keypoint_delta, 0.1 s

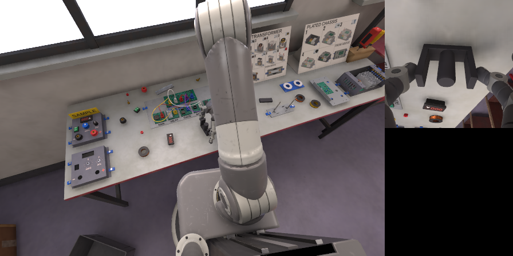R 79 795 472, -30 94 -16, 46 0 -89, 80, tips 0 -56 176, 30 95 176, 0 48 178, -30 95 176. Base. Camera 853, 0 87 50, 100 0 0

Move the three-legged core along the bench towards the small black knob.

R500500500491500518509500482t500486501i500511494m500515500r500511494 B500500500
